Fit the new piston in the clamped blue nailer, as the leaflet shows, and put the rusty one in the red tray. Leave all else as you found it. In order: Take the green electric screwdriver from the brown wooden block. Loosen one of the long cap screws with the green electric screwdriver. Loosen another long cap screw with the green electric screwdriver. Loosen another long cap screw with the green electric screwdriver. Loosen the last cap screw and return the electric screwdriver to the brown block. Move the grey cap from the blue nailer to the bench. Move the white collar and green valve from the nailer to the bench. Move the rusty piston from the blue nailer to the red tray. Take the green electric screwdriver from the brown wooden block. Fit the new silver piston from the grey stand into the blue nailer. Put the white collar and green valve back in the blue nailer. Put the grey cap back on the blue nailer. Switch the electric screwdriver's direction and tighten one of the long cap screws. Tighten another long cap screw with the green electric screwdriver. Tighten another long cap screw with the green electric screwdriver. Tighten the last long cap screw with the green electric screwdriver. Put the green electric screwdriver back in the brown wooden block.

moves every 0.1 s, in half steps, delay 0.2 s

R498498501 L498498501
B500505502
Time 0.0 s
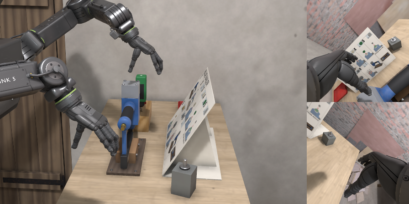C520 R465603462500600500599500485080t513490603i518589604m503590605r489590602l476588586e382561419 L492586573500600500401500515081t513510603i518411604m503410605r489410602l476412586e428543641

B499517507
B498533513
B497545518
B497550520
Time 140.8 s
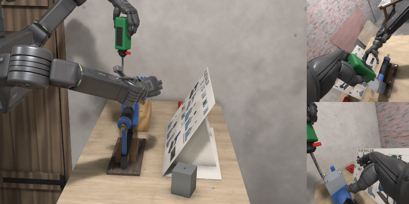C520 R491596562475547585589475539068t513499604i518580605m504580605r490580602l476581589e426558474 L474554582495600495418499557036t514483604i518435606m504435605r489444602l477439592e422528663

hold
hold
hold
L499498502503498497500r500500499
L499500502505496496500
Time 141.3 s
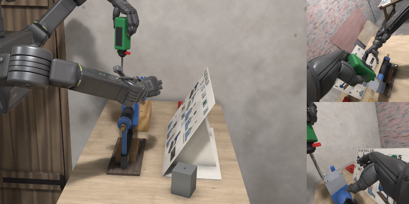C520 R491596562475547585589475539068t513499604i518580605m504580605r490580602l476581589e426558474 L474554582495600495418499557036t515483604i518435606m504435605r489442602l477439592e421528663

hold
L498498501503496497500t504462483r500503500
hold
hold
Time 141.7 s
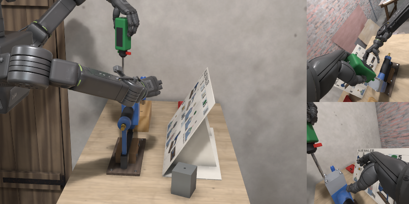C520 R491596562475547585589475539068t513499604i518580605m504580605r490580602l476581589e426558474 L474555583497600497417499556036t515483604i518435606m504435605r489443601l477439592e421527662

L496498501t504461483r500496501
hold
hold
L496502499r501500500
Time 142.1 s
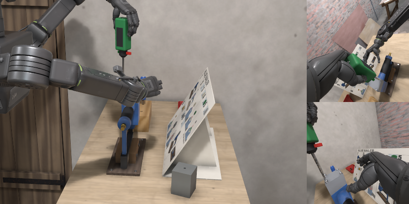C520 R491596562475547585589475539068t513499604i518580605m504580605r490580602l476581589e426558474 L474555583497600497417499555036t516483604i518435606m504435605r489442602l477439592e421527662

L498508499t503462483r501503499
L498514499
L498516499
L498516499
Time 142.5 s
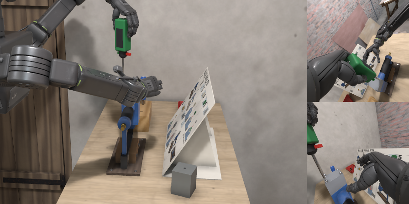C520 R491596562475547585589475539068t513499604i518580605m504580605r490580602l476581589e426558474 L474556582497600497417499555036t516483604i518435606m504435605r490442602l477439592e421527662

L496516501500502500500
L496516501
hold
L500514500
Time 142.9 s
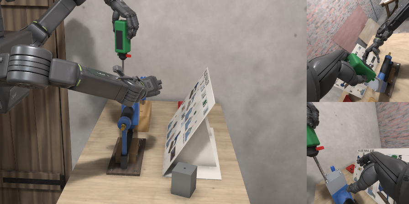C520 R491596562475547585588475539068t513499604i518580605m504580605r490580602l476581589e426558474 L473557582498600497417500556035t517483604i518435606m504435605r490443602l477439592e421528663

L500512500
L500512500
Lt500462483m500511497
hold
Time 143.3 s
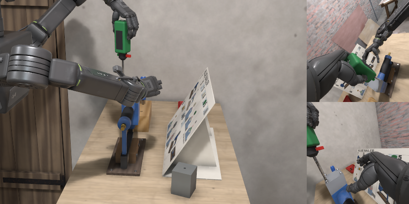C520 R491596562475547585589475539068t513499604i518580605m504580605r490580602l476581589e426558474 L474557582498600497417500556035t517483604i517435606m504436605r490443602l477439592e422528663

hold
L498514501
L498514501500502500500
hold
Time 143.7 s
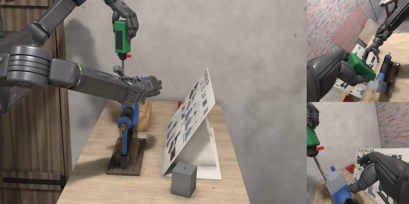C520 R491596562475547585589475539068t513499604i518580605m504580605r490580602l476581589e426558474 L474558582498600497417500556035t516483604i518435606m504435605r490443602l477439592e422528663

hold
L501512502
hold
hold
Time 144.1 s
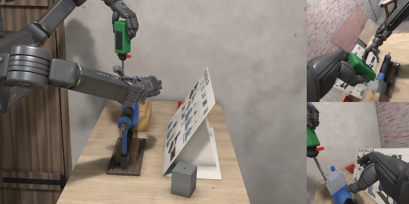C520 R491596562475547585589475539068t513499604i518580605m504580605r490580602l476581589e426558474 L474558582498600497418500557035t516483604i518435606m504435605r490443602l477439592e422528663

L498512501
hold
L500512500501502502500
L500512500
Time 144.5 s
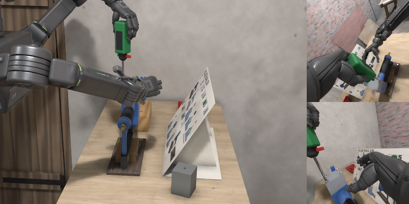C520 R491596562475547585589475539068t513499604i518580605m504580605r490580602l476581589e426558474 L474558582498600497418500557035t516483604i518435606m504435605r490443602l477439592e422528663

hold
hold
L498512501
hold
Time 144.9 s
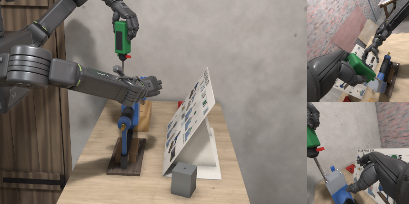C520 R491596562475547585589475539068t513499604i518580605m504580605r490580602l476581589e426558474 L474558582497600497418500557035t516483604i518435606m504435605r490443602l477439592e422529663

L498514501
hold
hold
hold
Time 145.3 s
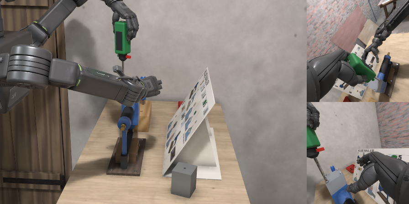C520 R491596562475547585589475539068t513499604i518580605m504580605r490580602l476581589e426558474 L474558582497600497418500557035t516483604i518435606m504435605r490443602l477439592e422529663

hold
L501512502500502500500
Lt500462483m500512498r499500500
hold
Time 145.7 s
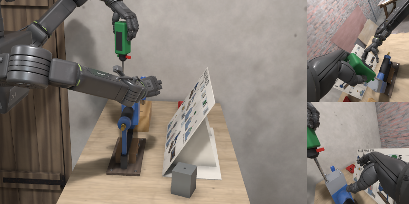C520 R491596562475547585589475539068t513499604i518580605m504580605r490580602l476581589e426558474 L474558582497600497418500557035t516483604i518435606m504435605r490443602l477439592e422529663

hold
L500512500i500525493r501498501
Lt493462483m501508498r501500500
L498512499
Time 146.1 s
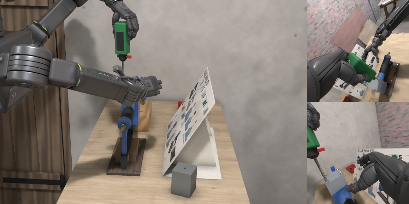C520 R491596563475547585589475539068t513499604i518580605m504580605r490580602l476581589e426558474 L474559583498600496418500557033t525483604i515435605m503439604r489443602l477439592e422529664

Lt486462483
L499514496502506501500t485462483i503525493r500501500
L500498500500500500500t484462483m502505499
hold
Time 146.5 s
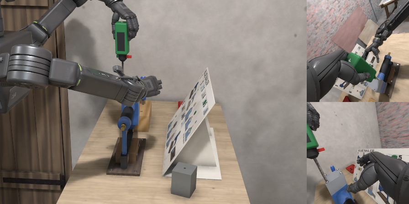C520 R491596563475547585588475539068t513499604i518580605m504580605r490580602l476581589e426558474 L474559582498600496417500556032t526482603i514435605m503440604r490444602l477439592e422529664

Lt483462483r500499500
hold
hold
L498496501500492500500
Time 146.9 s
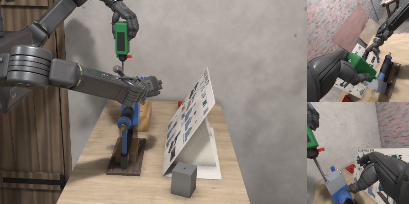C520 R491596562475547585589475539068t513499604i518580605m504580605r490580602l476581589e426558474 L474558582498600496416500555033t525483604i515435605m503439604r490443602l477439592e422529664

L496494501500478500500r500502500
L496494501499466498500
L496492501499462498500
L496492501499464498500t487461482i502525493m502508498r500498500
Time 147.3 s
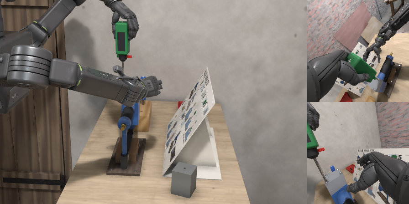C520 R491596562475547585589475539068t513499604i518580605m504580605r490580602l476581589e426558474 L474558582498600496411500545034t521483604i515435605m504438605r490444602l477439592e421527662

L496490501499468498500e485474477
L496488501499478498500t490462482r500502499
L496482501499486498500t491462483i501524494r501507498
L496474501
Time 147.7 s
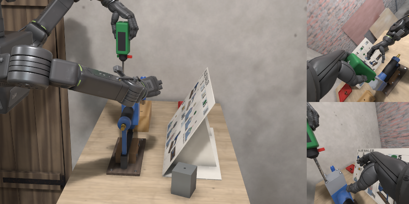C520 R491596562475547585589475539068t513499604i518580605m504580605r490580602l476581589e426558474 L474558582499600496404500527036t514483604i518435605m505435605r489440602l477439592e418523659

L499466502499502498500
L511464501499516498500t504461483i498524493m498512496r500502499
L525464499499530498500r500498500
L543466499499542498500
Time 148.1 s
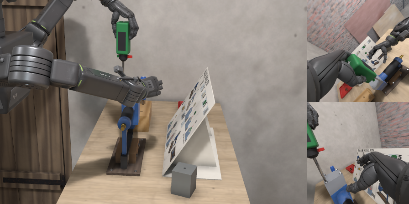C520 R492597562475547585589475539068t513499604i518580605m504580605r490580602l476581589e426558474 L474557582498600496403499525036t514484604i519435606m505435606r490445601l477439592e418522658

L553484498500548500500r500501500
L557506497500546500500t504462483r500504499
L549512499500540500500e538536496
L529508500499528498500r501501500e524522498
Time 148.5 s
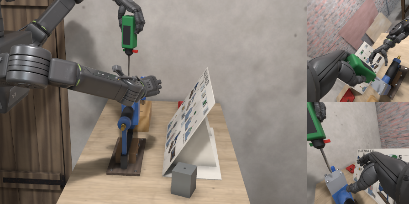C520 R491596562475547585589475539068t513499604i518580605m504580605r490580602l476581589e426558474 L482553582498600496412499547036t513483604i518435606m503435605r489444601l477439592e424527658

Lr501499501
hold
hold
hold
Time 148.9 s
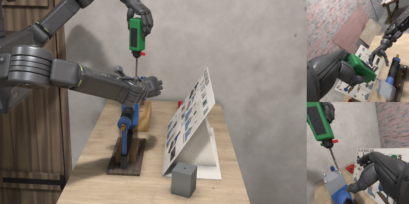C520 R491596563475547585589475539068t513499604i518580605m504580605r490580602l476581589e426558474 L486555582498600497418500557036t514483604i518435606m503435605r490444601l477439592e427529658

L500498500t504462483r500499500
hold
hold
L496500499
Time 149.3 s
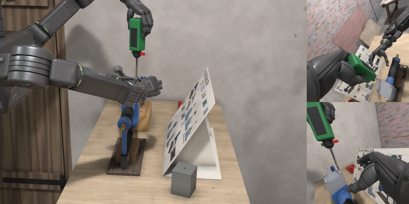C520 R492596562475547585589475539068t513499604i518580605m504580605r490580602l476581589e426558474 L486555582498600497418500557036t514483604i518435606m503435605r489444601l477439592e427529658

L499506496r500501500
L501512496
L499514496
L498514499r500498500
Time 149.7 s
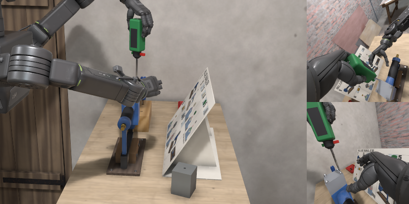C520 R491596562475547585589475539068t513499604i518580605m504580605r490580602l476581589e426558474 L486556581498600497418500557036t514483604i518435606m503435605r489445601l477439592e427530658

L496514501500502500500
L496518501
L498516501t504462483r500502500
L500514500
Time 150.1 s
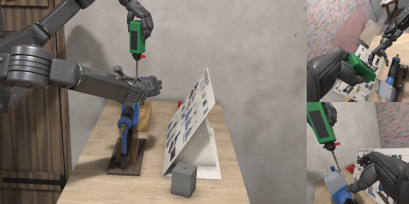C520 R491596562475547585588475539068t513499604i518580605m504580605r490580602l476581589e426558474 L486557581498600496418501558036t514483604i518435606m503435605r489444601l477439592e428530658

hold
Lr500498501
hold
Lr500497501
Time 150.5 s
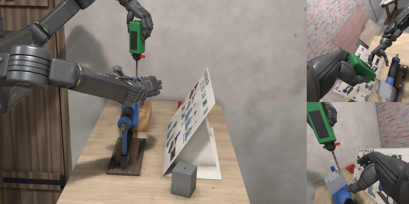C520 R491596562475547585589475539068t513499604i518580605m504580605r490580602l476581589e426558474 L486557581498600496418501558035t515483604i517435605m503435605r489445601l477439592e428531658

hold
hold
hold
L500514500500502500500r501500500
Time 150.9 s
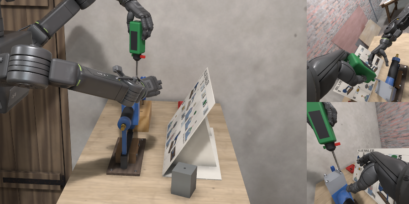C520 R491596562475547585589475539068t513499604i518580605m504580605r490580602l476581589e426558474 L486557581498600496418501558035t515483604i517435605m503435605r489444602l477439592e428531658

hold
hold
hold
hold
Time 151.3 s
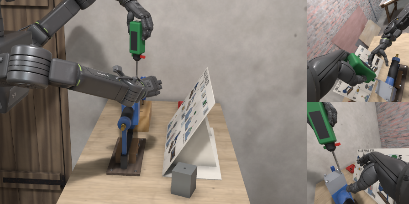C520 R491596562475547585588475539068t513499604i518580605m504580605r490580602l476581589e426558474 L486558581498600496419501558035t515483604i517435605m503435605r489444602l477439592e428531658

hold
L500512500501502502500
hold
L498512501
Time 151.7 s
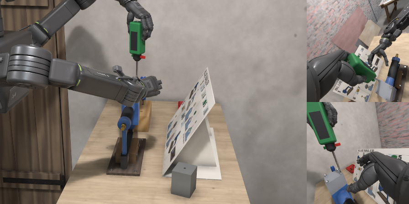C520 R491596562475547585589475539068t513499604i518580605m504580605r490580602l476581589e426558474 L486558581498600496419501558035t515483604i517435605m503435605r490444602l477439592e428531658

hold
L498514501
hold
hold
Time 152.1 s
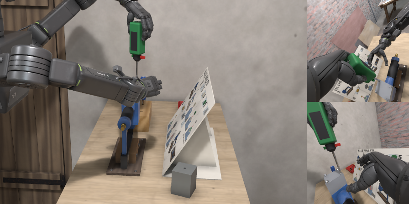C520 R491596562475547585589475539068t513499604i518580605m504580605r490580602l476581589e426558474 L486558581498600496419500559035t515483604i517435605m503435605r490444602l477439592e428531658

hold
Lt502462483m501511498
L501512502500502500500
hold
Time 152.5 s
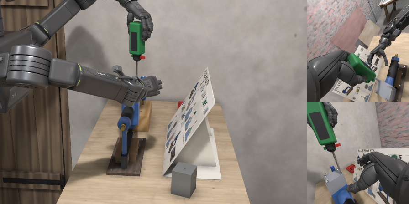C520 R491596562475547585589475539068t513499604i518580605m504580605r490580602l476581589e426558474 L486558581498600496419500559035t515483604i517435605m503435605r490444602l477439592e428531658

L498514501
hold
L498512501
hold
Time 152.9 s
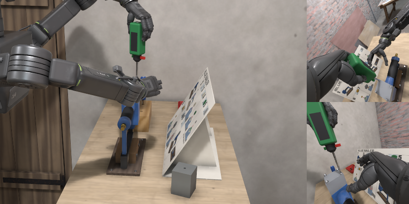C520 R491596563475547585589475539068t513499604i518580605m504580605r490580602l476581589e426558474 L486558581498600496420500559035t516483604i517434605m504435605r490445601l477439592e428531658

Lt497462483i500525493r499496501
hold
Lt487462483m501504499r500498500
L499512498t484462483i503525493m501503500r501501500
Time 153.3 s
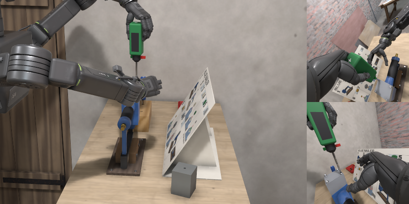C520 R491596563475547585588475539068t513499604i518580605m504580605r490580602l476581589e426558474 L486559581498600496419501558032t528482603i514435605m503440604r489443602l477439592e428531659

L499512498502506501500t483462483r501503499
L500498500500500500500t482462483
Li503524494r500501500
hold
Li503525493m501504499r500498501
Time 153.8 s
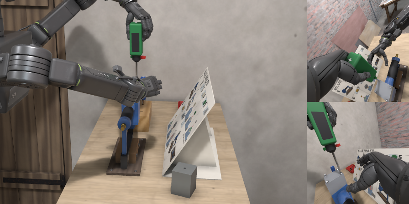C520 R491596563475547585589475539068t513499604i518580605m504580605r490580602l476581589e426558474 L486558581498600495418501557032t528482603i515435605m503440604r490445601l477439592e428531659

hold
L498498501500500500500t482462482r500497500
L498496501499488498500
L496494501499476498500i502524494r500501500
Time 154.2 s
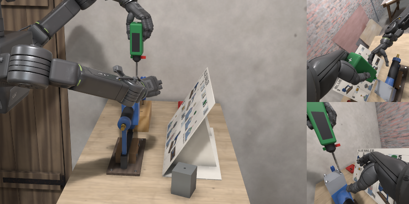C520 R491596562475547585589475539068t513499604i518580605m504580605r490580602l476581589e426558474 L486558581498600495417501555033t527483604i516435605m503440605r490443602l477439592e428531658

L496494501499468498500i502525493m502505499r500505499
L496492501499464498500
L496492501499466498500t486461483r500499500
L497490503499470498500i500524494r500496501e486476481
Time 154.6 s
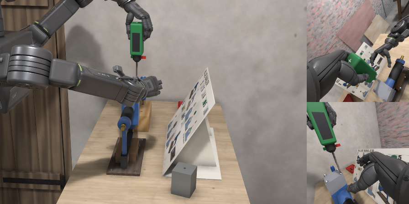C520 R491596562475547585589475539068t513499604i518580605m504580605r490580602l476581589e426558474 L486558581499600495409501540035t521484604i518435605m505438605r490445601l477439592e426528657

L496486501499480498500t489461483i499523494m500508498r500498500
L497482503t490461483r500503499
L497472503r500506498
L492464508499506498500
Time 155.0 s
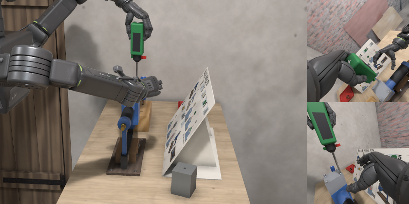C520 R491596562475547585589475539068t513499604i518580605m504580605r490580602l476581589e426558474 L486558581499600496404500526036t515484604i519434606m505436606r489442602l477439592e424525654

L479462522499520498500t503461483i498524493m499512496r501504499
L461464540499532496500r501501500
L442466560498544494500i499525493r500499501
L434484570499546498500
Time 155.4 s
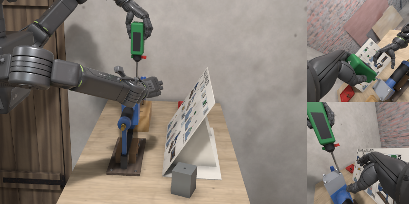C520 R492597562475547585589476539068t513499604i518580605m504580605r490580602l476581589e426557474 L485555583499600496405501532035t516483604i517434605m504435606r490445601l477439592e423525657

L447504562500544500500
L465510545500536500500e486536556
L480510526500524500500t503462483r501499500e490522532
hold
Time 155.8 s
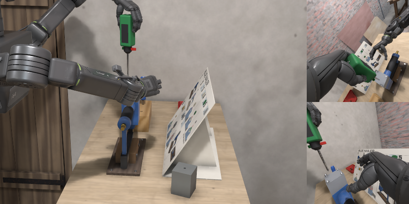C520 R491596563475547585589475539068t513499604i518580605m504580605r490580602l476581589e426558474 L476554593500600495415502553036t515483604i517434606m504435606r489444602l477439592e419531670

hold
L492496500501502502500r500501500
hold
L498498501
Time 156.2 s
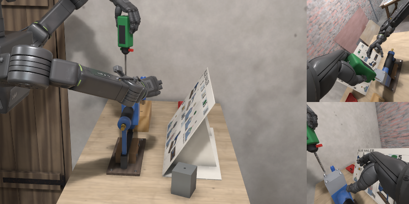C520 R491596562475547585589475539068t513499604i518580605m504580605r490580602l476581589e426558474 L475555594500600495418502557036t515483604i517434606m504435606r490443602l477439592e418532672

L498500501
L495504504t503462483r500499500
L491510505
L493514504
